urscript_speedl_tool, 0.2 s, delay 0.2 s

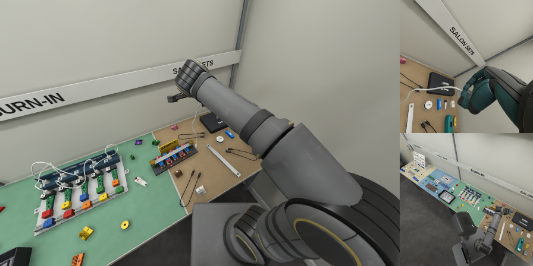R 20 296 425, 20 96 21, 10 -23 97, 0, tips 15 31 90, 16 44 91, 5 38 53. Base. Head 0 48. Camera 699, 0 74 67, 100 0 0

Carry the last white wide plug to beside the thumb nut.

speedl(in_tool([-0.016, -0.026, -0.001, 0.03, -0.02, 0.10]), a=5)
rq_move(254)
set_thumb([0.000, 0.000, 0.000])
set_index([0.000, 0.000, 0.000])
set_middle([0.000, 0.000, 0.000])
set_base([0.000, 0.000, 0.00])
set_head([0.00, 0.00])
